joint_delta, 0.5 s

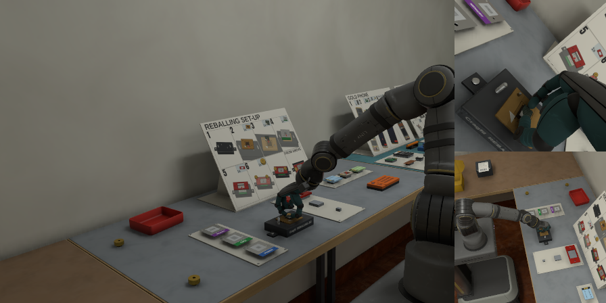R joints 77 24 71 124 126 -16 -147, 482 -55 28, 0 0 -100, 100 1 0, 6, tips 14 25 90, 15 51 91, 5 37 54. Torso joints 391. Base. Camera -229 838 487, 71 -67 -23, -69 -72 -5

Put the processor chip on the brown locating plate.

R488499484503491509509494t500502499i500497499m500500500 B500500500
